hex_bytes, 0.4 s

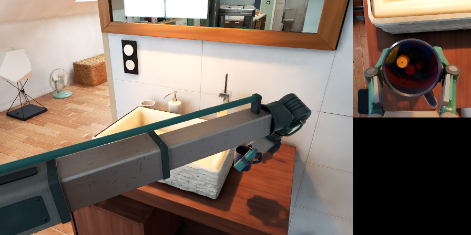R 206 491 685, -45 87 22, 44 0 90, 56. Base. Camera 626, 0 44 90, 100 0 0

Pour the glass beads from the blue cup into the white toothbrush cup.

C5992B88077580090B8D2800800800
